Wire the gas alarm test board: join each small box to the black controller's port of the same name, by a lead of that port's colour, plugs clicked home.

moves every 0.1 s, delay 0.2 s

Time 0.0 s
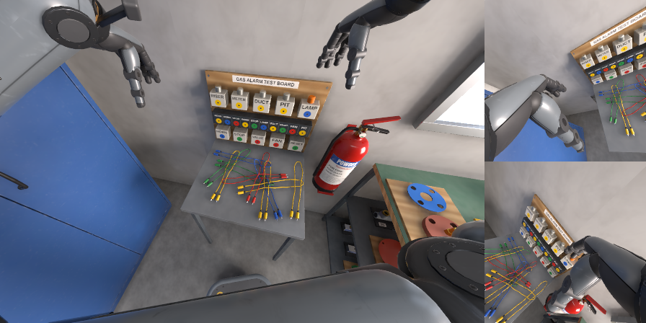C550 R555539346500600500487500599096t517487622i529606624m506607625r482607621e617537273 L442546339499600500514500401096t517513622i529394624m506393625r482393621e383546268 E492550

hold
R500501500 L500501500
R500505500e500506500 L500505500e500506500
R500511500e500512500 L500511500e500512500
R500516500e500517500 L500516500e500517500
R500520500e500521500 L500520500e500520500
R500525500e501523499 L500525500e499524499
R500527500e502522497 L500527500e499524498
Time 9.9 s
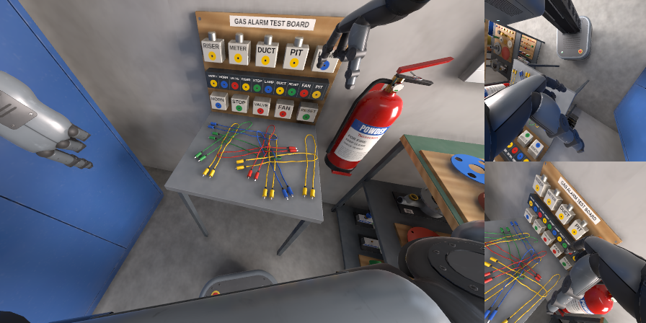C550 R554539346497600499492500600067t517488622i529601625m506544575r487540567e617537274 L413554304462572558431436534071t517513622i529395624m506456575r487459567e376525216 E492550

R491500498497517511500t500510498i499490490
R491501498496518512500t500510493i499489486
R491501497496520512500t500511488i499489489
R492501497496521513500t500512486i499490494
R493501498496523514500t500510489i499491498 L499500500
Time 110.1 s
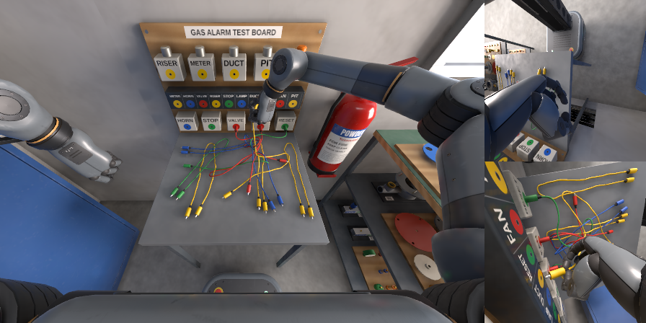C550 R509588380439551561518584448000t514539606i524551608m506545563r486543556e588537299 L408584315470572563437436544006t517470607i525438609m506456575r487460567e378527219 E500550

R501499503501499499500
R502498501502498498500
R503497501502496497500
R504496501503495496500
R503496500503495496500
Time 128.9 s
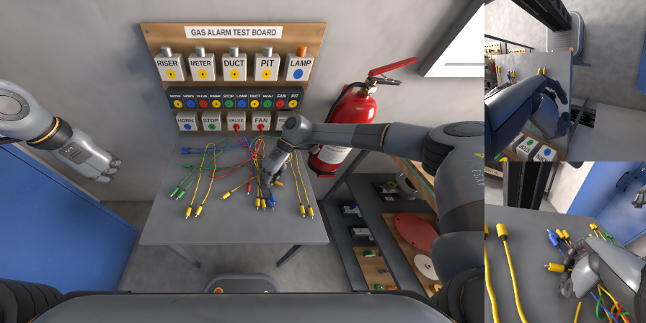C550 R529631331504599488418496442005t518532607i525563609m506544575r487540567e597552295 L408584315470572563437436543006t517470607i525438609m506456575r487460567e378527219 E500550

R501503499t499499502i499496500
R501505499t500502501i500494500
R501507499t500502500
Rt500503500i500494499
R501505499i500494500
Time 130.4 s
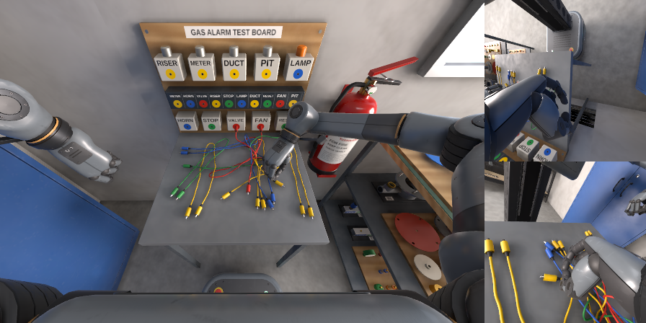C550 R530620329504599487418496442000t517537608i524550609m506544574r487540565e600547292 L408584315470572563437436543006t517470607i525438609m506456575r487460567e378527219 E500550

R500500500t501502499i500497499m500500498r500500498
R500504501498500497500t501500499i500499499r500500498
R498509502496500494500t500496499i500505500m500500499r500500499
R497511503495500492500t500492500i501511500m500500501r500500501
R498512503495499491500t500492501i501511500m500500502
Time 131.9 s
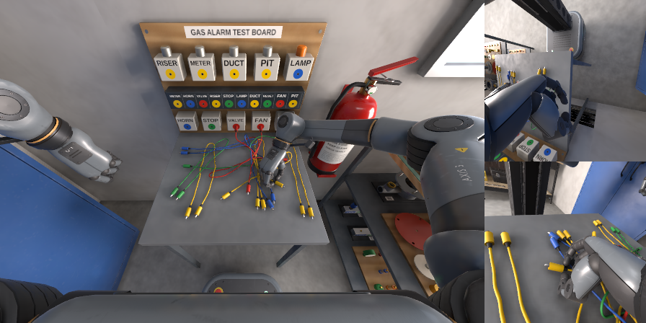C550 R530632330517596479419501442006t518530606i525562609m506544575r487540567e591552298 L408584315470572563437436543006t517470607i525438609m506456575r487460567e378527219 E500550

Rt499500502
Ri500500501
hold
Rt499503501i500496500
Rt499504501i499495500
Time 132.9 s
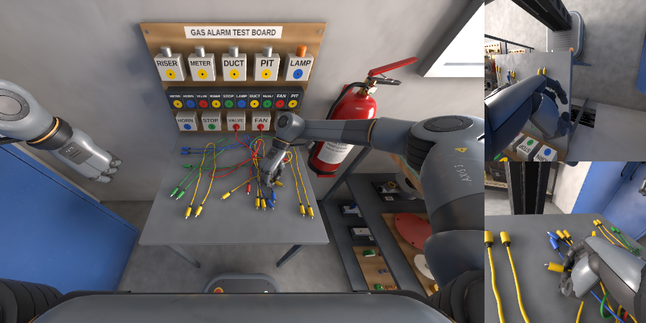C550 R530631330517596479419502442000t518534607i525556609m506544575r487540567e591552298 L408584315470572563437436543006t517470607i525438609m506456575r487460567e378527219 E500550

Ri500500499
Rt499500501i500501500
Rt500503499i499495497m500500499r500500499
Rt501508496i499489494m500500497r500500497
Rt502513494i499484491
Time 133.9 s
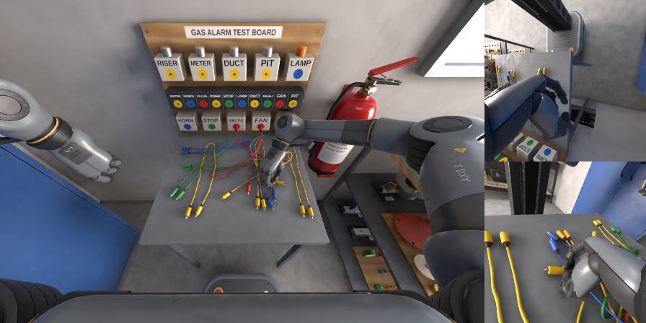C550 R530632330517596479419501442000t517537605i524552608m506544570r487540562e591553298 L408584315470572563437436543006t517470607i525438609m506456575r487460567e378527219 E500550

R502496500
R502490500t503512495m500500497r500501497
R501484500t503510496i499489493m500500497
R501481499t502505499i499493497m500500497r500501498
R502480499m500501498r500501499
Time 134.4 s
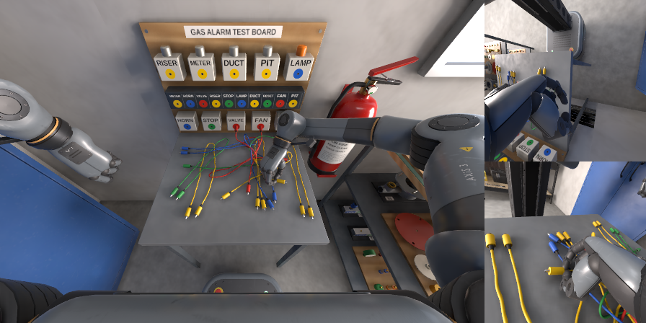C550 R531628330517596479419501442000t516537606i524552608m506544566r487541558e592550297 L408584315470572563437436544006t517470607i525438609m506456575r487460567e378527219 E500550

R502483499m500501498r500501499
R501491499t502506498r500501499
hold
hold
R497489503505495503500
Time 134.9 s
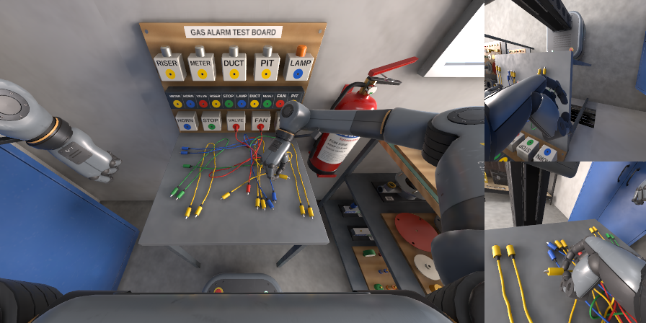C550 R531621329517596479419501442000t516536607i524551609m506545563r486543556e594547296 L408584315470572563437436543006t517470607i525438609m506456575r487460567e378527219 E500550

R494478505510488506500
R491473508516482508500
R489475511519479510500
R487477514520476511500
R487479515521474511500
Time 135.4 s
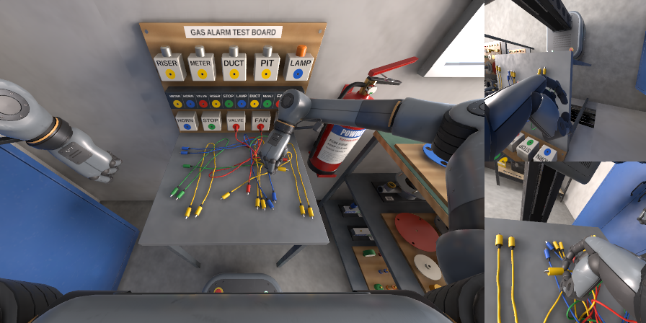C550 R527611334507600504435508425000t516536607i524551609m506545563r486543556e596541295 L408584315470572563437436543006t517470607i525438609m506456575r487460567e378527219 E500550

R488480516522473510500
R488482516522473509500e501488497
R489484517522473507500e502491497
R489485518522473506500e500495499
R489487520522472505500
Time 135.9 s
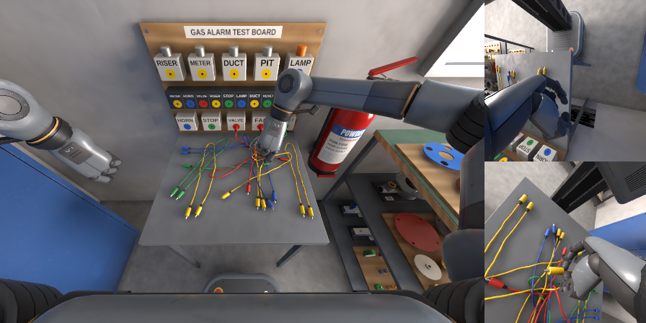C550 R519600344478589541476535410000t516536607i524551609m506545563r486543556e596536293 L408584315470572563437436543006t517470607i525438609m506456575r487460567e378527219 E500550

R489487522522471505500
R489487524522472503500
R489488526522473502500
R490490527520474501500t503508497i500492495
R491492528518478500500t503509496i499490494
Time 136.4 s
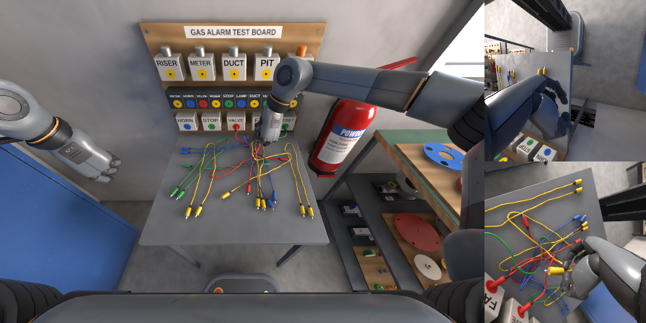C550 R512592357447566553517570430000t516536607i524551609m506545563r486543556e596536294 L408584315470572563437436543006t517470607i525438609m506456575r487460567e378527219 E500550

R491493530513484499500t503511495i499489493
R493495530508491499500t503512494i499488491
R495497527504496500500t504514493i499487490
R498500522t505515492i499486489
R499500512t505511495i499488492m500500501
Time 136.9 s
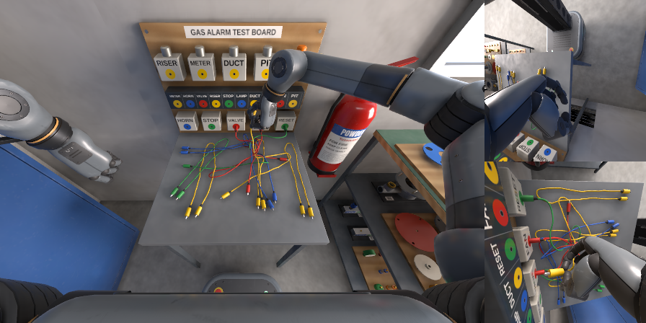C550 R508588373434556549534582453000t514538607i524550609m506545563r486543556e589538298 L408584315470572563437436543006t517470607i525438609m506456575r487460567e378527219 E500550

R500500504t504508496i499491494m500500502r500500501
Rt504505498i500494496m500499503r500499502
Rt504503499i500496497m500499504r500499504
hold
Rm500500504r500499504
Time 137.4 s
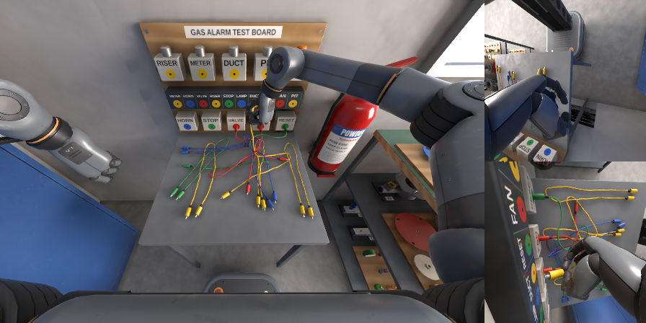C550 R508589376434556550533582453000t514538607i524551609m506544566r487542558e587539300 L408584315470572563437436543006t517470607i525438609m506456575r487460567e378527219 E500550

R500501501500503501500
R499502504498507504500
R498503506497509505500m500500501r500500501
R497504506498509505500
R498503504499507503500
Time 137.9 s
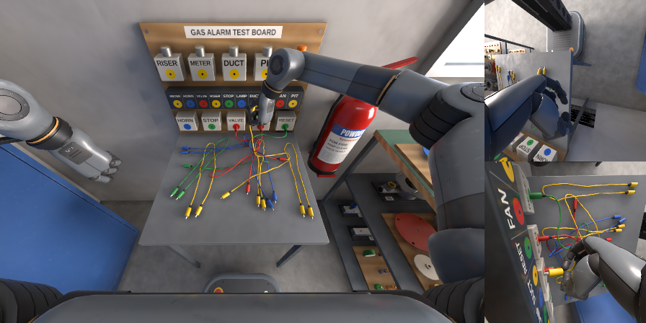C550 R507589378436554554525582449000t515537607i524551609m506544570r487541562e587540300 L408584315470572563437436543006t517470607i525438609m506456575r487460567e378527219 E500550

hold
R500499500
hold
hold
hold
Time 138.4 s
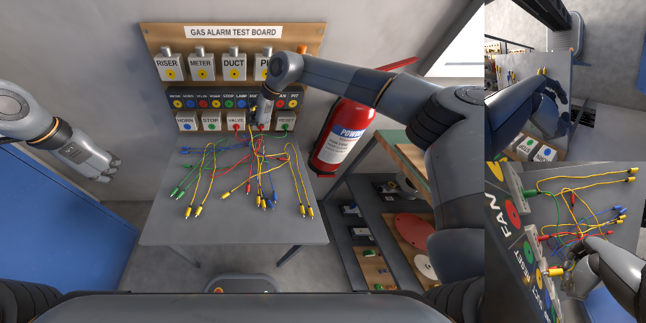C550 R507590379438553558520582447000t515537607i524551609m506544570r487541562e586541300 L408584315470572563437436543006t517470607i525438609m506456575r487460567e378527219 E500550

R500497500501496498500
R501495500501493497500
R501496502501495498500
R500498505501498499500
R500499505
R502499503
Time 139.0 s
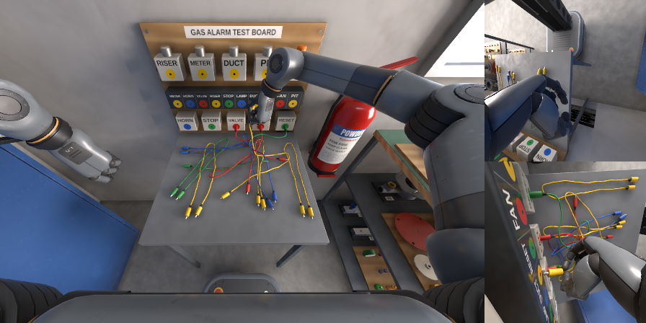C550 R507589380435554554526582449000t515537607i524551609m506544570r487541562e585540301 L408584315470572563437436543006t517470607i525438609m506456575r487460567e378527219 E500550

R503498501501500499500
R504498500502500499500
R505497500503499499500
R507496500503499498500
R507495500504500498500
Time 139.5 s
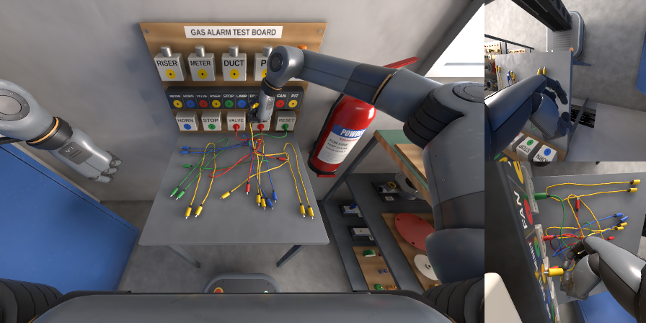C550 R508588381436554555528583451000t515537608i524551609m506544570r487541562e586539300 L408584315470572563437436543006t517470607i525438609m506456575r487460567e378527219 E500550

R506494501504500498500
R506494501503499498500t503506497i500493496
R505495502503499498500
R503497502t503507496i500492495m500500499r500500499
hold
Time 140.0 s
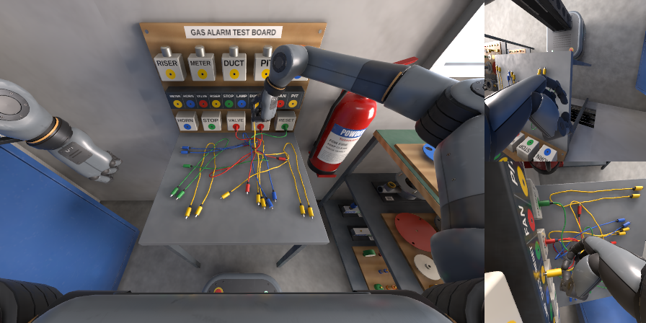C550 R511586380437553556532584457000t516537608i524552609m506544570r487541562e588537299 L408584315470572563437436543006t517470607i525438609m506456575r487460567e378527219 E500550

Rt503508496i499491495m500500498r500500498
hold
Rt503509495i499489494
R500498503
R500498505t503511495i499489493m500500499r500501499
R500498507
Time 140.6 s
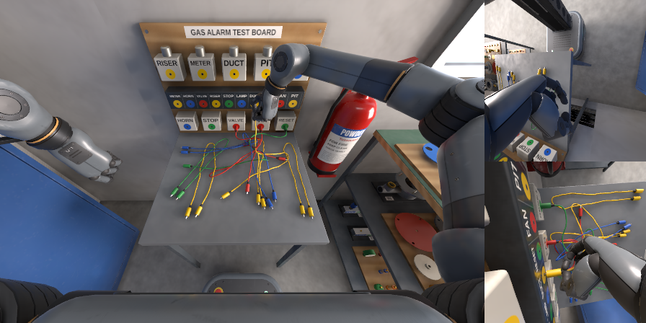C550 R511586380437553557533584457000t515537608i524551609m506544568r487541560e588537299 L408584315470572563437436543006t517470607i525438609m506456575r487460567e378527219 E500550

R500498508t504512494i499488492m500500498r500501499
R501497509
R501497508t504513493i499486491r500500499
R500497508
R499497509t504513492i499485490m500501499r500500498
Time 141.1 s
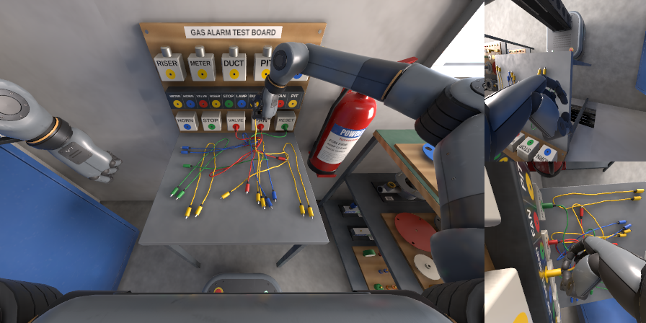C550 R511585382437553557533584457000t515538608i524552609m506544566r487542559e587537300 L408584315470572563437436543006t517470607i525438609m506456575r487460567e378527219 E500550

R498498509
R498499508t505514491i499484489m500501498
R499499505
R500499502
R500499500
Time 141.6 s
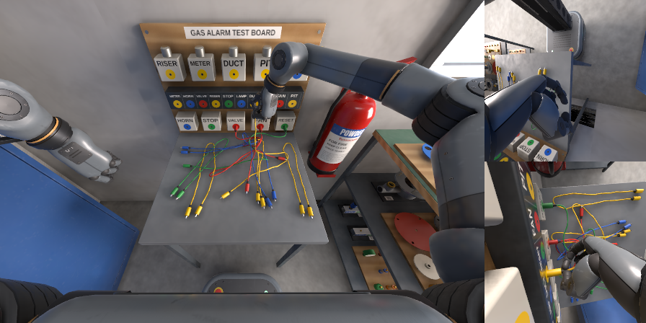C550 R511585382437553557533584457000t515538608i524552609m506545565r487542557e587537300 L408584315470572563437436543006t517470607i525438609m506456575r487460567e378527220 E500550

R500499499e502495498
R500499499
hold
hold
Rr500501499 L512498501501503501500
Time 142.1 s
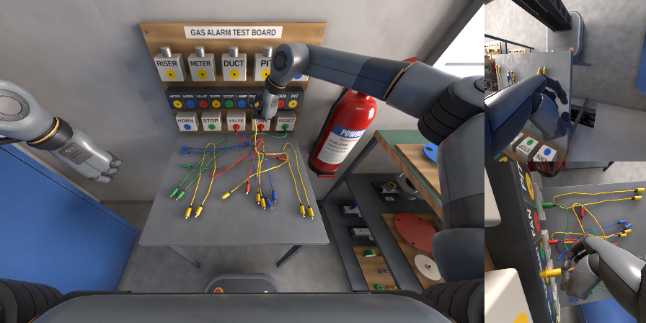C550 R511586381437553557532584457000t515538608i524552609m506545564r487542557e588536299 L408584315470572563437436544006t517470607i525438609m506456575r487460567e378527219 E500550

Rt503509494i499490493m500499502r500500501 L525497503501507504500
Rt502500498i500502497m500500506r500499505 L532500505502515508500
R500498499t502493500i501510500m500498509r500496508 L534504505503523511500
R503497496t502492500i501511500m500499508r500498507 L534506504504528513500
R506495492t501492501i501510501m500500505r500500505 L535507504504530514500
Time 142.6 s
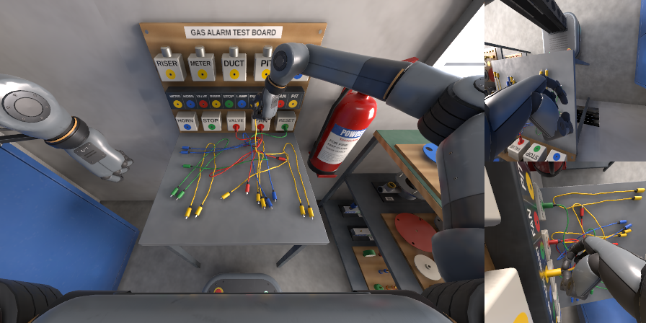C550 R511586381437553557532585458000t516537607i524553608m506544568r487541560e588536299 L419584316475568569451430552006t517470607i525438609m506456575r487460567e376526227 E500550

R509494486t500496500i500504500r500501503 L535507505504532515500
R511493480t500499500m500500501 L533508506503533515500
R513491471i500499500m500500501 L532508506503533515500
R516489462499501501500 L530507506503532514500
R524492459492507507500 L530507505503532514500
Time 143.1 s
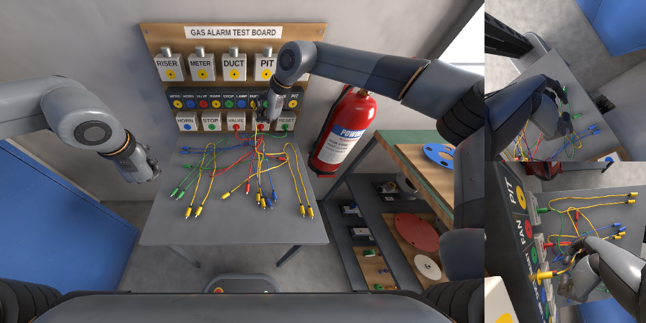C550 R515582374437553557532585458007t517530607i525564609m506544574r487540567e596533293 L439588320504559580507420559006t517470607i525438609m506456575r487460567e377526246 E500550

R531495460484514513500 L530508505503532515500e509498532
R534497462481520516500 L530508507503533515500
R535499464481523515500 L529507508503533515500
R535500465482526512500 L529508507503533515500
R534500467484529509500 L528507507503533515500
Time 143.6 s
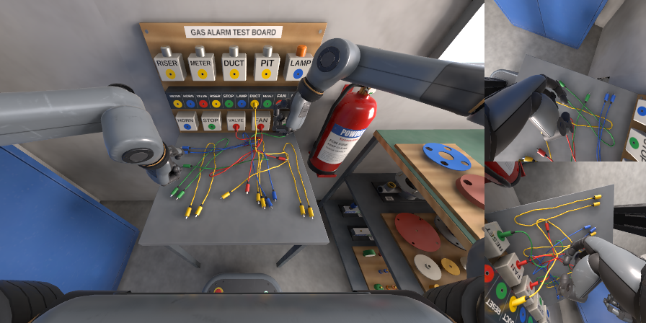C550 R530579352441553561503577436007t517530607i525563609m506544575r487540567e614533273 L456593323536560571560427532006t517470607i525438609m506456575r487460567e382526263 E500550

R534500468486531505500 L529508508503533515500
R534501469488531500500 L530508508504532515500
R534502470489532496500 L531508508504532515500
R533502471491531493500 L531508508504532515500e520498524
R533502472493530490500 L532509508505533516500
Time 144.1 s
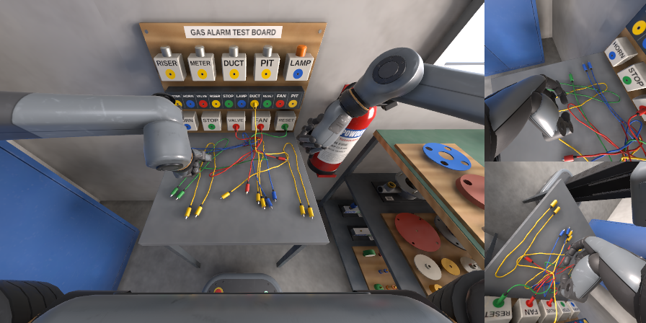C550 R551580335474565571457558431007t517530607i525563609m506544575r487540567e622528249 L473597326555570547583448480006t517470607i525438609m506456575r487460567e390528279 E500550

R533503474495528488500 L533509509505532516500
R530503477496523489500 L534509509505531515500
R528503479497518490500 L536510510506532515500
R524503482498511494500 L536511510507531516500
R521502485499504497500 L538511510508531516500e534498521
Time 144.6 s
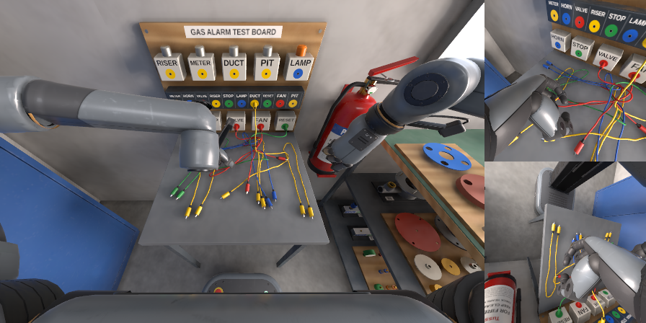C550 R570581320522572565437562453007t517530607i525563609m506544575r487540567e623525233 L492603330552583520566476429006t517470607i525438609m506456575r487460567e404528292 E500550

R512501492 L540512511508530515500e537497519
R504501497500500500500 L542514513508528515500e540502519
L544517516507522512500e541507518
L545519519505516508500
L543520524503508504500
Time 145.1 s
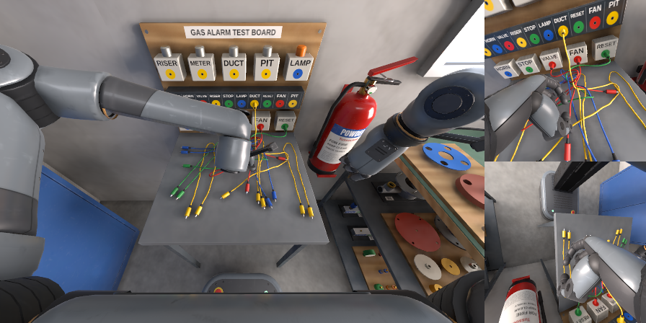C550 R577582315530572563437564457007t517530607i525563609m506544575r487540567e622524226 L513611336533594509520502402006t517470607i525438609m506456575r487460567e425529303 E500550

L538521529
L525518533
L513513536500500499500
R499499500 L504508533
L500504526
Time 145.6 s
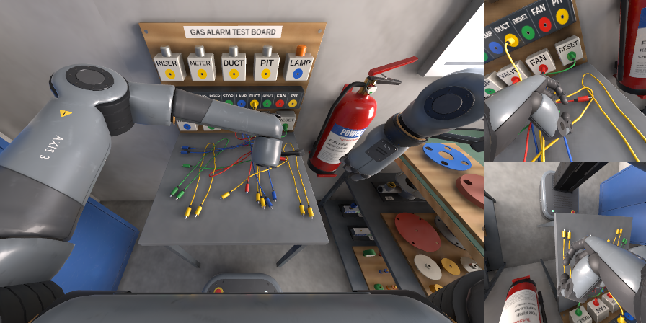C550 R577582315530572563437564457007t517530607i525563609m506544575r487540567e621524226 L532621351528595509509507401006t517470607i525438609m506456575r487460567e442539308 E500550

L499502515
hold
hold
hold
L503503499
